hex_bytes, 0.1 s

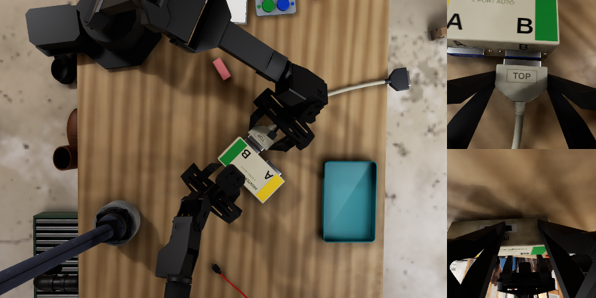R 29 853 -88, 40 82 40, -71 1 70, 44. L 114 858 1, -40 83 -39, -70 0 71, 61. Camera 881, 2 100 -3, 100 -2 0

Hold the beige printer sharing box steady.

8008008008008008005518078048098018037F3265
